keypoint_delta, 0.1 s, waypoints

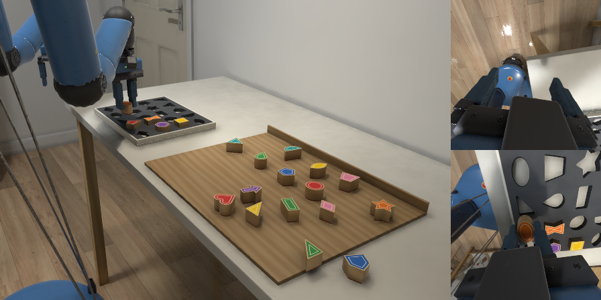R -271 381 1170, 1 100 0, 78 0 63, 29. L -544 394 1436, 0 100 0, 97 0 23, 94. Base. Camera 462, 1 41 91, 100 -2 0

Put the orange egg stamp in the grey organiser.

R473501543501499502493500499 L500500499501500500500501503 B500500500
